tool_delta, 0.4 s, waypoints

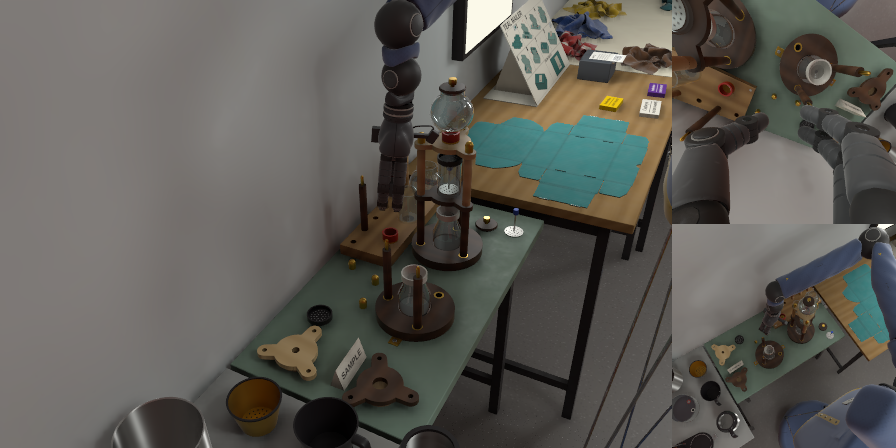R 68 726 1167, -10 99 -5, -13 -6 -99, 40, tips 0 -32 176, 15 30 178, -15 30 178. Base. Camera 946, -4 56 83, 100 7 0

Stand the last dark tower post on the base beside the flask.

R438349495503499505501t500500500i500500500m500500500 B500500500
